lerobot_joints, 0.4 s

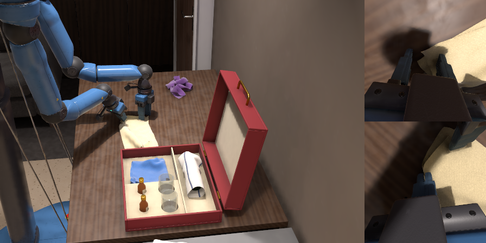R joints -54 7 77 -4 -53 8, 391 191 21, 36 39 -85, 74 -68 0, 2. L joints 0 11 77 2 -90 -37, 496 212 15, -3 -3 -100, -60 -80 4, 47. Torso joints 771. Base. Camera 359 -1693 1172, 14 84 -53, 99 -16 1
{"right_j1.pos": -54.1, "right_j2.pos": 7.3, "right_j3.pos": 77.0, "right_j4.pos": -4.4, "right_j5.pos": -52.8, "right_j6.pos": 8.2, "right_grip.pos": 3, "left_j1.pos": 0.4, "left_j2.pos": 11.0, "left_j3.pos": 77.0, "left_j4.pos": 1.8, "left_j5.pos": -89.6, "left_j6.pos": -37.4, "left_grip.pos": 50, "t1.pos": 771.0, "forward.pos": 0.0, "left.pos": 0.0, "turn_left.pos": 0.0}

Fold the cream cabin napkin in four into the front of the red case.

{"right_j1.pos": -54.0, "right_j2.pos": 7.4, "right_j3.pos": 76.8, "right_j4.pos": -4.4, "right_j5.pos": -52.8, "right_j6.pos": 8.1, "right_grip.pos": 5, "left_j1.pos": 0.5, "left_j2.pos": 11.4, "left_j3.pos": 75.6, "left_j4.pos": 1.8, "left_j5.pos": -88.6, "left_j6.pos": -37.5, "left_grip.pos": 51, "t1.pos": 770.8, "forward.pos": 0.0, "left.pos": 0.0, "turn_left.pos": 0.0}
